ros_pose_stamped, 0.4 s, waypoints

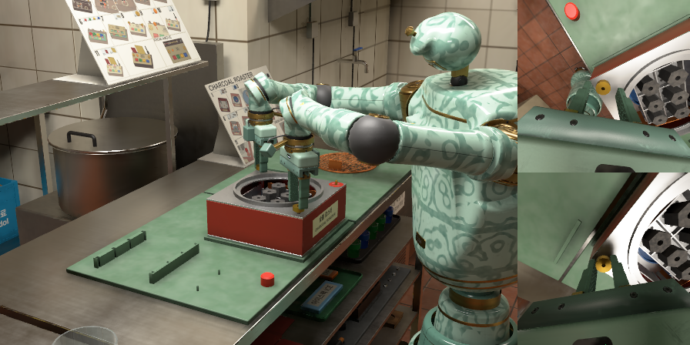R 507 -282 988, 1 0 -100, -23 97 0, 25. L 466 25 1004, 0 1 -100, 21 -98 -1, 45. Base. Camera 760 1456 1567, -13 -94 -32, -99 14 -1
right_pose: {position: {x: 0.5071, y: -0.2822, z: 0.9879}, orientation: {x: -0.117, y: 0.993, z: -0.002, w: 0.002}}
right_gripper: {position: 0.0253}
left_pose: {position: {x: 0.4664, y: 0.0251, z: 1.0042}, orientation: {x: -0.994, y: -0.107, z: 0.000, w: 0.003}}
left_gripper: {position: 0.0455}
base: {forward: 0.0000, left: 0.0000, turn_left: 0.000}

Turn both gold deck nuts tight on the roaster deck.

right_pose: {position: {x: 0.5070, y: -0.2822, z: 0.9879}, orientation: {x: -0.116, y: 0.993, z: -0.002, w: -0.001}}
right_gripper: {position: 0.0198}
left_pose: {position: {x: 0.4664, y: 0.0251, z: 0.9902}, orientation: {x: -0.994, y: -0.106, z: 0.003, w: 0.001}}
base: {forward: 0.0000, left: 0.0001, turn_left: 0.000}
